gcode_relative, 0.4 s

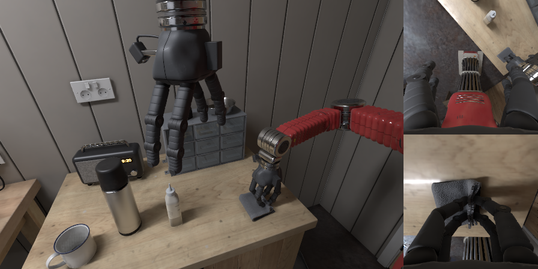R 389 -293 901, 3 2 -100, -70 -72 -3, 4, tips 18 -9 148, 18 11 148, -18 9 148, -18 -11 149. L 472 3 1295, 0 0 -100, 0 -100 0, 126, tips 18 74 147, 18 -74 147, -18 -74 147, -18 74 147. Camera 325 230 1445, 44 -76 -48, -88 -47 -5

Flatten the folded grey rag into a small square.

T1 G91 G1 X1.5 Y2.1 Z17.3 A0.0 B0.0 C0.0 S0.0
T1 M100 (thumb) -0.1 14.4 -8.9
T1 M100 (index) 0.0 -20.7 -15.4
T1 M100 (middle) 0.0 -20.1 -16.4
T1 M100 (ring) 0.0 20.0 -16.3
